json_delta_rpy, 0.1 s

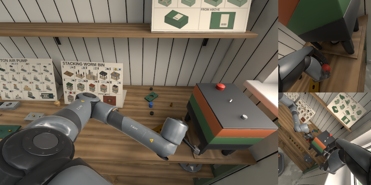R 290 -320 439, 0 0 -100, 77 64 1, 24, tips 16 26 124, 25 67 124, 6 67 125, -13 40 66. L 458 11 64, -1 1 -100, -99 16 1, 23, tips 17 -25 123, 25 -64 124, 6 -66 124, -13 -40 61. Base. Head 30 42. Camera 123 42 614, 64 37 -67, 50 -87 0

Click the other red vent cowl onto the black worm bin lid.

{"left": {"position": {"x": 2.9, "y": 5.5, "z": 23.3}, "rotation": {"roll": 1.1, "pitch": 1.4, "yaw": -0.7}, "grip": 0.09, "thumb": {"thumb_x": 0.0, "thumb_y": -0.9, "thumb_z": -1.0}, "index": {"index_x": -0.1, "index_y": 1.4, "index_z": 0.2}, "middle": {"middle_x": 0.0, "middle_y": 1.3, "middle_z": -0.1}}}
